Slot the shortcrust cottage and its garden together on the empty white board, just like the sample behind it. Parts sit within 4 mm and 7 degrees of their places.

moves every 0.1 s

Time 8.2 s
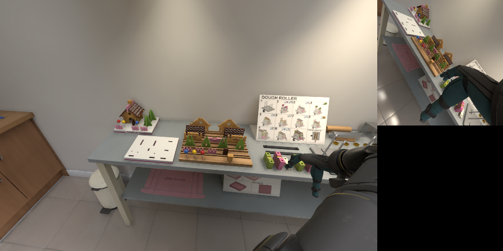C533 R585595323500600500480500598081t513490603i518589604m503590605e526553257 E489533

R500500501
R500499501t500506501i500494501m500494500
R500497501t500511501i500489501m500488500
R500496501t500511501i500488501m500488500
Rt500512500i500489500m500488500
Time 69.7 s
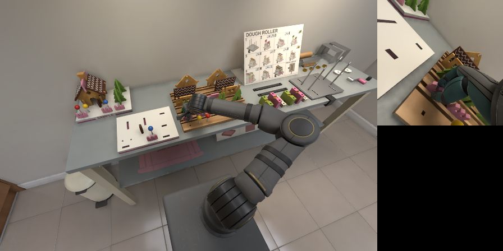C552 R497648375500600500470500595006t512528605i518546606m504546605e574590310 E482552

R500499501t502516495i499493497m500497498
R500493501t502514495m500496498e501502500
R499485500i499491496m500495497
R493473496m500495498
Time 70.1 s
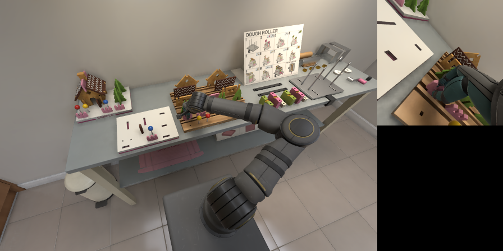C552 R497646375500600500470500595003t513531604i517547606m503547605e574591310 E482552

R484464491
R470464483
R458470476e477482511
R449479471e471482515
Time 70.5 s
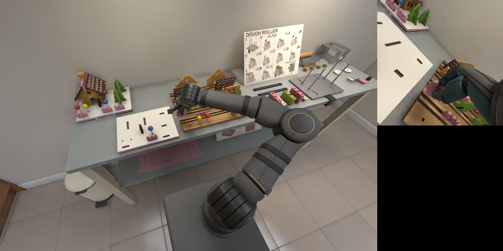C552 R488634370500600500470500595003t513531604i517546605m503547605e569584311 E482552

R446485469e465483517
R444490468e461482517
R444492468e457483516
R444493468e453484514
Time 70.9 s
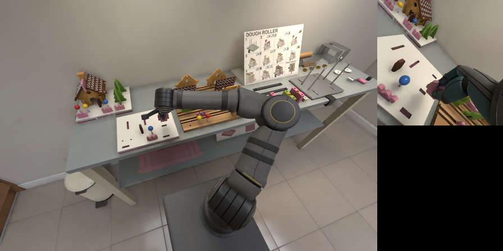C552 R468629358500600500470500595003t513531604i517546605m503547605e555578317 E482552

R444494468e451486511
R444495468e448489508
R444498467e446492505
R445503468e445496504
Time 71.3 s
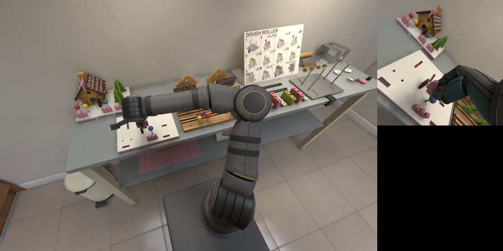C552 R447628346501600500470501595003t513531604i517546605m503547605e536573321 E482552

R447510469e446501503
R455522474e452506503
R466530480e461510503
R480530488e475511504
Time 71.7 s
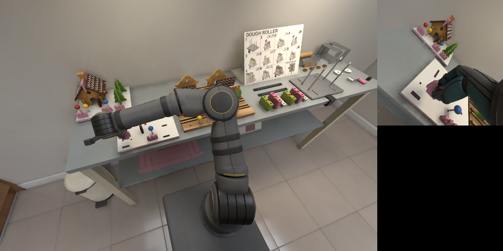C552 R430634336501600500470501595003t513531604i517546605m503547605e517575322 E482552

R491524494t500512496
R498514499
hold
hold
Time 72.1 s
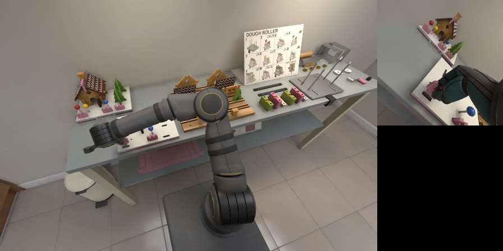C552 R427641335500600500470501595003t512531604i517546605m503547605e514577323 E482552

hold
R501499500
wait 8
R501499500
hold
hold
R501499501501500500500
R501500501
